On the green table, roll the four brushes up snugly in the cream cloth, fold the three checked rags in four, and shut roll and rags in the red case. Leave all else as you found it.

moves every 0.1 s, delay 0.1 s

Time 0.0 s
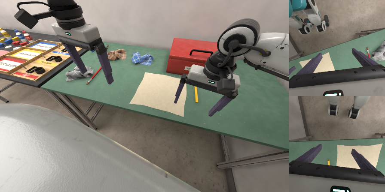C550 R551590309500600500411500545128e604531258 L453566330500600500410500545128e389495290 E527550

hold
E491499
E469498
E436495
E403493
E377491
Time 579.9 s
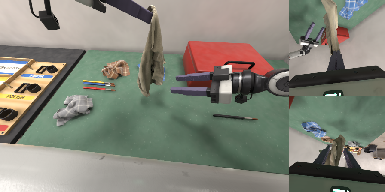C554 R530577320421547539455500411060e635542239 L504525333578547542452500588002e383515282 E506554

R493503504500500500497
R485506507500500500495
R482506509e494501521
R484506509500500501500
R484506509
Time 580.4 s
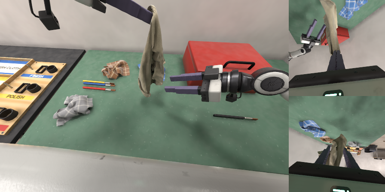C554 R524579323421547539456500410055e634543245 L504525333578547543452500588002e383515282 E506554

R483507508500500500495
R483506509
R485506508
R491504505
hold
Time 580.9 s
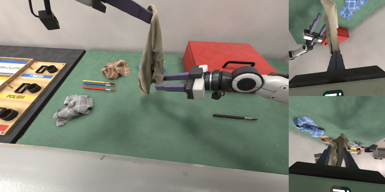C554 R516583327421547539456500410050e629545255 L504525333578547543452500588002e383515282 E506554

hold
R501499500500500500488
hold
R500500500
hold
hold
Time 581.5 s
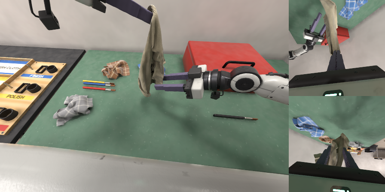C554 R515583328421547539456500410046e629545256 L504525333578547542452500588002e383515282 E506554

hold
R500500500500500500487
hold
R500500500500500500488
hold
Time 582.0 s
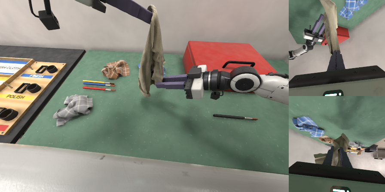C554 R515583327421547539456500410025e629545256 L504525333578547542452500588002e383515282 E506554

hold
hold
hold
hold
hold
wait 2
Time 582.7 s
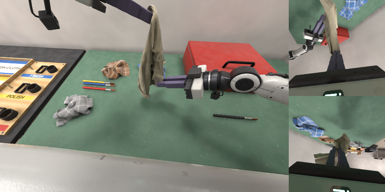C554 R515583327421547539456500410013e629545256 L504525333578547542452500588002e383515282 E506554

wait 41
R500500500500500500494
R500500500500500500494
R500500500500500500494
hold
hold
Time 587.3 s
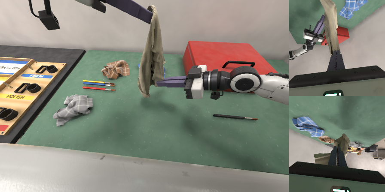C554 R515583327421547539456500410004e629545256 L504525333578547542452500588002e383515282 E506554

R500500500500500500495
hold
hold
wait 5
R508494496500498499500 L496503497499503501500
R515488492499496499500 L491507494499507502500e493504493
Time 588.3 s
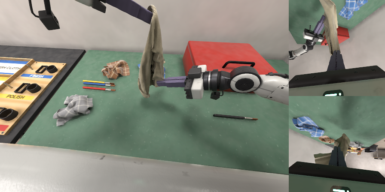C554 R516583327421547539456500410002e629545256 L504525333578547542453500588002e383515282 E506554

R517486491499495498500 L489508492500508503500e491506492
R517486491499495498500 L490508492500508503500
R517486491499496498500 L490509492499508503500
R517486491500496499500 L490508492499508503500
R517486491500495499500 L489508492499508503500
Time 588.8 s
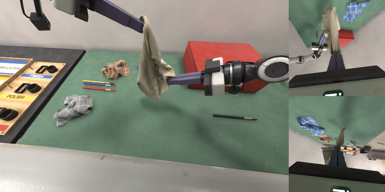C554 R525575322420550532463500407002e633542249 L498530329581551530466499594002e379519279 E506554

R517487491499495498500 L490507492499508503500
R515485491499495498500 L490508493499508503500
R514484491499495498500 L490508493499508503500
R512483491499495498500 L489508492499508503500
R509480492499495497500 L489508492500508503500
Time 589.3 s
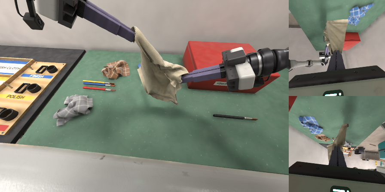C554 R534567317419553524472500404002e635539243 L492534325581556516481499598002e377523278 E506554

R506479493499495496500 L489509492500508503500
R504478493499496496500 L490508492499508503500
R504478493499496497500 L490508492499508503500
R505478493499495497500e499490507 L489508492499508503500
R505477492499495496500 L489508492499508503500
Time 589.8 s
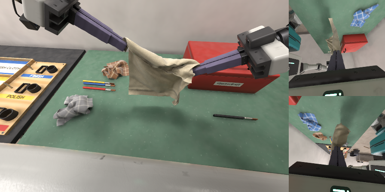C554 R537555313421559516480500402002e634536244 L486538320579561504496499600002e376525277 E506554

R504477492499495496500 L489508492499508503500
R504478493499495497500 L489508493500508503500
R505479494499496497500 L490507493500508502500
R503487496500497498500 L494504495499505502500
L498501498
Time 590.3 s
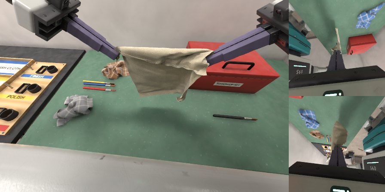C554 R540543310424564509488500401002e633531249 L480543316576564492510500599002e376527276 E506554

L500500500
hold
hold
R500500499
hold
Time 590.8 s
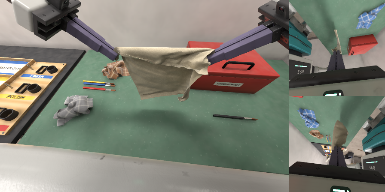C554 R540543309424564509489500401002e633531249 L480543316576565491511501599002e376527276 E506554

hold
hold
hold
hold
hold
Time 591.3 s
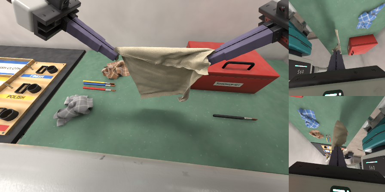C554 R540543309424564509489500401002e633531249 L480543316576565491511501599002e376527276 E506554

hold
hold
hold
hold
hold
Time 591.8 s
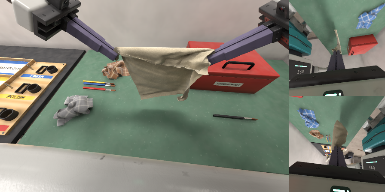C554 R540543309424564509489500401002e633531249 L480543316576565491511501599002e376527276 E506554

hold
hold
hold
hold
hold
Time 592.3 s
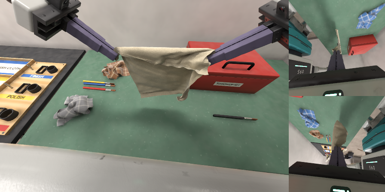C554 R540543309424564509489500401002e633531249 L480543316576565491511501599002e376527276 E506554

hold
hold
hold
hold
hold
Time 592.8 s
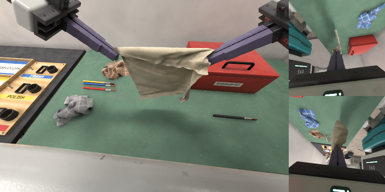C554 R540543309424564509489500401002e633531249 L480543316576565491511501599002e376527276 E506554

R502507514500500498500 L502507514501500501500
R503515528499500496500 L503515528501501503500e512498516
R503519535499500495500e489499524 L504519534500501504500
R504517534500500495500 L504517533501499505500
R504515532500501495500 L504516531502499505500
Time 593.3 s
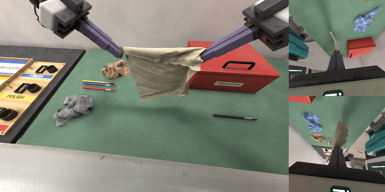C555 R541548321427568507489499401002e629531256 L482548327573568491512501599002e381526282 E506554

R504517531500501495500 L503517532502500504500
R503518529500501495500 L503518530501500504500
R502518524500501495500 L503518524501499505500
R502517515500500495500 L502517515501499505500
R501518507500500496500 L501517507501500504500e505499504
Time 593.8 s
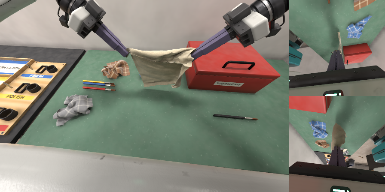C554 R543558336434575507489499401002e622531268 L483558342566574492512500599002e390527292 E506554

R500518502500500496500 L500518501501500504500
R499518497500500495500 L500518498501500505500
R499519495500500495500 L499520495501500505500
R500520493499500495500e502500497 L499519492501500505500
R499520489499500495500 L498520489501500505500
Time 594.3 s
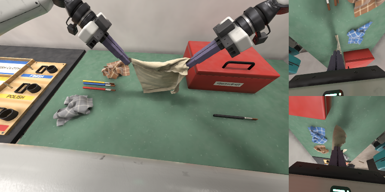C554 R543569335441580507489500401002e621533269 L483568342560580493512499599002e392528294 E506554

R498519486499500494500 L498520486501500506500
R498521484499500493500 L498521484500500507500
R499521482499500493500 L498521482500500507500e497497497
R498521482499500493500 L498521481500500507500
R498521481499500493500 L498520482501500507500
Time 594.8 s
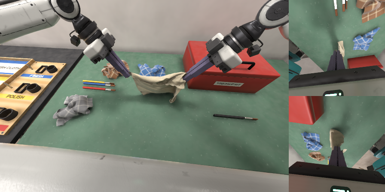C554 R542580327451587506488500401002e623534267 L482580334550587495511500599002e390528292 E506554

R498521481499499493500 L497521482501501507500
R498519481499499494500 L497520481500501507500
R498518481499500494500 L498518480500500507500
R498517480499500493500e500497501 L498517480501500507500
R497517479499500493500 L498516479501500507500
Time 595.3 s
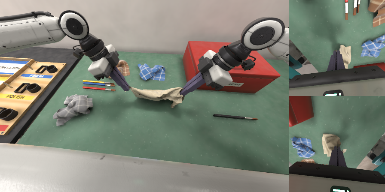C554 R541591316462593504489500401002e624535266 L481591323538593496511500599002e389528291 E506554

R497516479499500493500 L498516479501500507500
R498515479499500493500 L498516479500500507500
R498515480499500493500 L497515479500501506500
R497515480499500493500 L497515480501501506500e506498504
R498514481499499493500 L497514481501500507500e508497506
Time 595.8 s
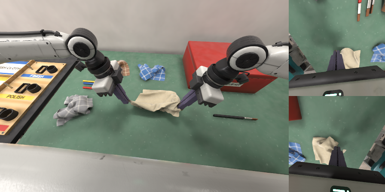C554 R539599305475597503488500401002e623535267 L480600312526597497512500599002e390529292 E506554

R499513483499500494500 L498513484500500507500e508498507
R498513486499500495500 L498513486500500506500
R498512489499500494500 L499512489500500506500
R499511492499500494500 L499511492501500505500
R500511496499500496500 L500510496501500504500
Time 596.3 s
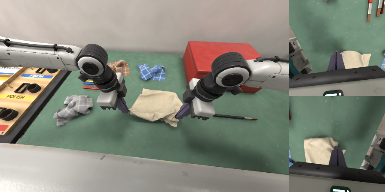C554 R538606297487599502488500401002e619536272 L479606304514599498512500599002e395528296 E506554

R500510500499500497500 L500510500500500504500
R500510503500500497500 L500510503500500503500
R500511505500500497500 L501510505501500503500
R501510506500500497500 L501510506501500503500
R501509506500500497500 L501510505500500503500
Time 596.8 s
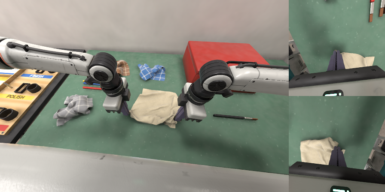C554 R539612298493600501488500401002e616538276 L479612305507600500512500599002e400529300 E506554

R500506504 L500506504
hold
L500500500
hold
R500500500500500500510
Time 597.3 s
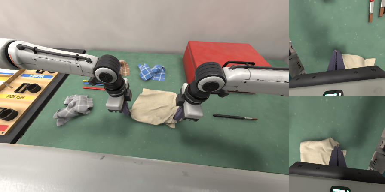C554 R539614299495600501488500401002e614539278 L479614306506600499511500599002e402530301 E506554

R500499500500499500508
R500499500500499500518
R500499500
R501498500500500500512
R502492499
R504485497e505490496
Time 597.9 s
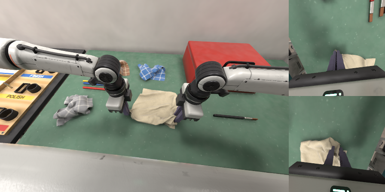C554 R539614299495600501489500401022e614539277 L479614306506600499511500599002e402530301 E506554

R506482496e506487495
R505484496
R500492492
R495499488499500500503
R493503485
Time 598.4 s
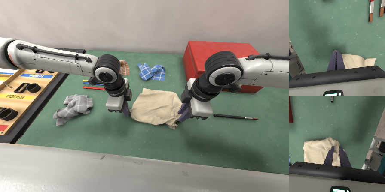C554 R541606297495600501489500401022e616534275 L479614306506600499511500599002e402530301 E506554

R493503486
R495502492
hold
hold
hold
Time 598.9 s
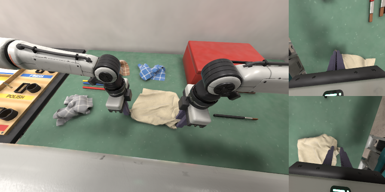C554 R538607291495600500489500401025e615535277 L479614306506600499511500599002e402530301 E506554

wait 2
R496503499
R492507498501500501500
R490509498
R490509498
R494508499
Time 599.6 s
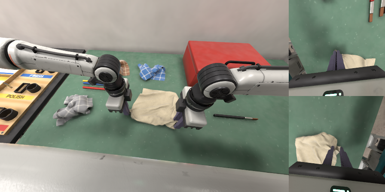C554 R535609291494600501489500401025e613536278 L479614306506600499511500599002e402530301 E506554

R499507500
R500507500
R500507500
R500506500
R500506500500500500497
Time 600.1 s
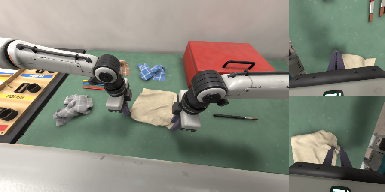C554 R534614291494600501489500401025e612539280 L479614306506600499511500599002e402530301 E506554

R500504500500500500508
hold
hold
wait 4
R500501500
hold
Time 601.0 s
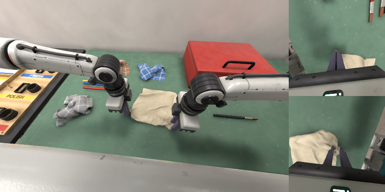C554 R534615291494600501489500401023e611539280 L479614306506600499511500599002e402530301 E506554

R500501500
R500501500
R500502500
R500501500500500500497
hold
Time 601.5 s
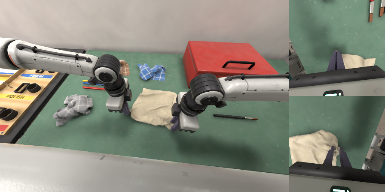C554 R534616291494600501489500401023e611540280 L479614306506600499511500599002e402530301 E506554

R500501500
hold
hold
hold
R500501500500500500496
hold
